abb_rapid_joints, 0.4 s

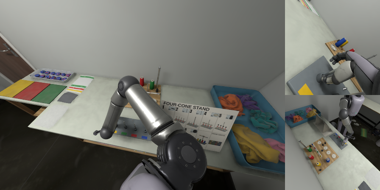R joints 100 16 32 107 49 77 -24, 476 -142 51, 16 -16 -98, 68 -70 22, 47, tips 13 10 105, 20 69 105, 5 69 105, -8 34 55. Torso joints 826. Base. Head -45 49. Camera 106 -57 716, 46 -47 -75, -71 -70 0
MoveAbsJ [100.5,15.6,32.2,107.2,49.4,77.2,-24.0], vmax, fine, tool0;
g_MoveTo 47.2;
Set_thumb [13.1,9.6,104.8];
Set_index [19.8,69.4,105.5];
Set_middle [5.2,69.3,105.3];
Set_ring [-8.2,34.0,54.7];
Set_torso [825.5];
Set_base [0.0,0.0,0.0];
Set_head [-45.3,48.7];

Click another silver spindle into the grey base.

MoveAbsJ [103.7,20.6,34.3,109.9,53.2,70.9,-29.7], vmax, fine, tool0;
g_MoveTo 22.3;
Set_thumb [12.1,24.1,104.2];
Set_index [19.9,53.9,104.7];
Set_middle [5.1,54.1,104.6];
Set_ring [-8.2,34.0,55.6];
Set_base [0.1,0.0,0.0];
